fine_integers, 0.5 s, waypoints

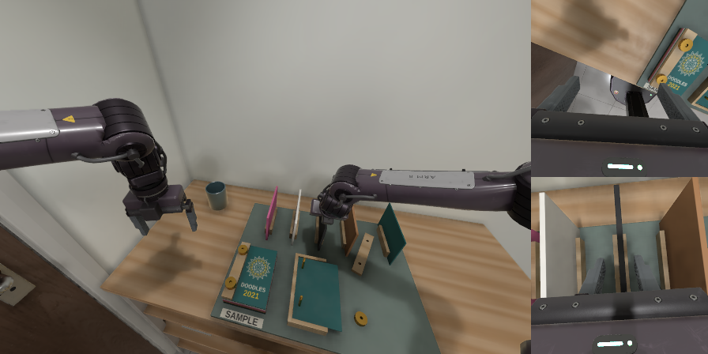R 598 -273 129, 53 -19 -83, -33 -94 0, 40. L 481 199 264, 0 0 -100, 0 -100 0, 110. Base. Camera 144 -10 659, 80 -9 -60, -11 -99 0
59846,-27311,12866,28711,-4853,8826,4017,48121,19872,26355,-31399,4,38,11000,0,0,0

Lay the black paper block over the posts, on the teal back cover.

59817,-27291,12868,28714,-4851,8822,17,48123,19874,26350,-31393,4,18,11000,-20,-8,1
